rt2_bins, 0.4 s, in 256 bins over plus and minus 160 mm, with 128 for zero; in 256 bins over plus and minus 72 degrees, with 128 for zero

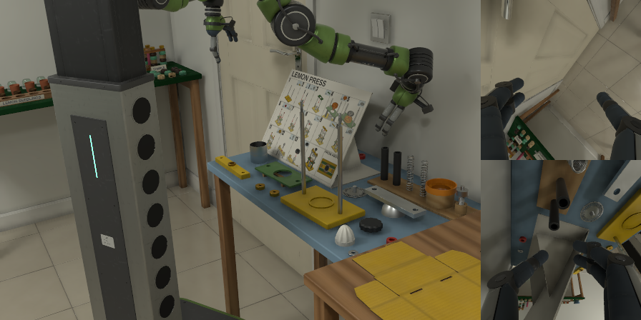R 452 -519 180, 1 47 -88, -100 1 0, 35, tips 0 -27 146, 12 25 147, -12 25 147. L 727 219 310, 48 0 -88, -88 0 -48, 105, tips 0 62 146, 12 -61 147, -12 -61 147. Base. Camera -1086 -1072 732, 76 53 -37, 55 -83 -7

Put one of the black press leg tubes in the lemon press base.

0 131 129 121 134 127 83 183 128 128 128 128 128 128 128 128 128 128 128 128 128 128 128 108 128 117 128 128 139 128 128 139 128 128 128 128
